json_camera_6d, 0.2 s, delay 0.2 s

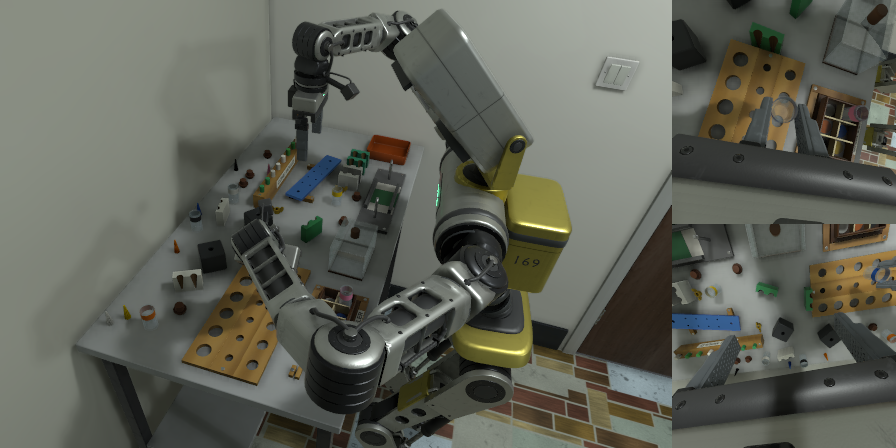R -56 -178 1020, -6 77 64, -22 61 -76, 110. L -117 83 974, 7 26 96, 98 18 -11, 27. Base. Camera 833, 6 -77 -64
{"right": {"position": [-0.056, -0.178, 1.020], "rotation": [0.975, 0.185, -0.126, -0.215, 0.615, -0.759], "gripper": 0.110}, "left": {"position": [-0.117, 0.083, 0.974], "rotation": [0.207, -0.949, 0.237, 0.976, 0.184, -0.115], "gripper": 0.027}, "base": [0.000, 0.000, 0.000]}

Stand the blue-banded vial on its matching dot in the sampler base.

{"right": {"position": [-0.056, -0.178, 1.020], "rotation": [0.974, 0.186, -0.126, -0.215, 0.615, -0.759], "gripper": 0.110}, "left": {"position": [-0.012, 0.110, 0.962], "rotation": [0.385, -0.902, 0.196, 0.900, 0.319, -0.298], "gripper": 0.024}, "base": [0.000, 0.000, 0.000]}
